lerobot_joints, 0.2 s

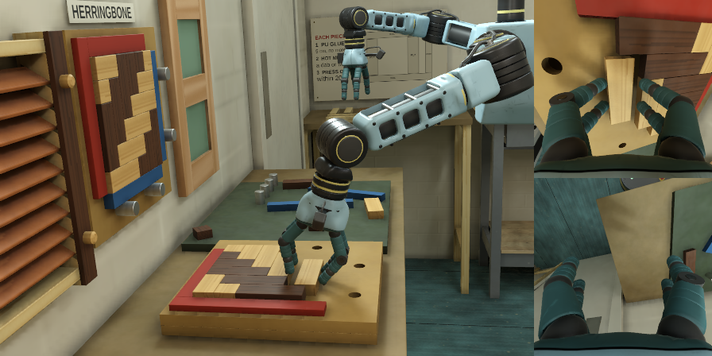R joints 106 45 -92 94 102 -98 -40, 491 -196 249, 0 0 -100, 0 100 0, 112, tips 19 -66 131, 19 66 131, -19 66 131, -19 -66 131. L joints 76 101 -97 67 -71 57 -28, 324 718 67, 28 6 -96, 94 19 29, 41, tips 18 28 131, 19 -29 131, -19 -29 131, -19 28 131. Torso joints 744. Base. Camera -18 1604 462, 41 -88 -24, -91 -40 -7
{"right_j1.pos": 106.1, "right_j2.pos": 44.6, "right_j3.pos": -92.3, "right_j4.pos": 93.9, "right_j5.pos": 102.1, "right_j6.pos": -98.2, "right_j7.pos": -40.0, "right_grip.pos": 100, "right_thumb_x.pos": 18.6, "right_thumb_y.pos": -65.9, "right_thumb_z.pos": 131.2, "right_index_x.pos": 18.6, "right_index_y.pos": 65.7, "right_index_z.pos": 131.2, "right_middle_x.pos": -18.6, "right_middle_y.pos": 65.7, "right_middle_z.pos": 131.2, "right_ring_x.pos": -18.6, "right_ring_y.pos": -65.7, "right_ring_z.pos": 131.2, "left_j1.pos": 76.1, "left_j2.pos": 101.5, "left_j3.pos": -96.7, "left_j4.pos": 67.3, "left_j5.pos": -71.4, "left_j6.pos": 57.4, "left_j7.pos": -27.7, "left_grip.pos": 36, "left_thumb_x.pos": 18.3, "left_thumb_y.pos": 28.3, "left_thumb_z.pos": 130.7, "left_index_x.pos": 18.6, "left_index_y.pos": -28.6, "left_index_z.pos": 130.7, "left_middle_x.pos": -18.6, "left_middle_y.pos": -28.6, "left_middle_z.pos": 131.2, "left_ring_x.pos": -18.6, "left_ring_y.pos": 28.4, "left_ring_z.pos": 130.6, "t1.pos": 744.1, "forward.pos": 0.0, "left.pos": 0.0, "turn_left.pos": 0.0}

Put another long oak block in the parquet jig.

{"right_j1.pos": 106.1, "right_j2.pos": 44.7, "right_j3.pos": -92.3, "right_j4.pos": 94.0, "right_j5.pos": 102.1, "right_j6.pos": -98.1, "right_j7.pos": -40.0, "right_grip.pos": 100, "right_thumb_x.pos": 18.6, "right_thumb_y.pos": -65.8, "right_thumb_z.pos": 131.2, "right_index_x.pos": 18.6, "right_index_y.pos": 65.7, "right_index_z.pos": 131.2, "right_middle_x.pos": -18.6, "right_middle_y.pos": 65.7, "right_middle_z.pos": 131.2, "right_ring_x.pos": -18.6, "right_ring_y.pos": -65.7, "right_ring_z.pos": 131.2, "left_j1.pos": 76.3, "left_j2.pos": 97.9, "left_j3.pos": -96.8, "left_j4.pos": 62.3, "left_j5.pos": -69.7, "left_j6.pos": 57.8, "left_j7.pos": -29.4, "left_grip.pos": 37, "left_thumb_x.pos": 18.3, "left_thumb_y.pos": 28.7, "left_thumb_z.pos": 131.4, "left_index_x.pos": 18.6, "left_index_y.pos": -28.9, "left_index_z.pos": 130.7, "left_middle_x.pos": -18.6, "left_middle_y.pos": -28.0, "left_middle_z.pos": 131.1, "left_ring_x.pos": -18.6, "left_ring_y.pos": 28.7, "left_ring_z.pos": 130.6, "t1.pos": 744.1, "forward.pos": 0.2, "left.pos": -0.1, "turn_left.pos": 0.0}
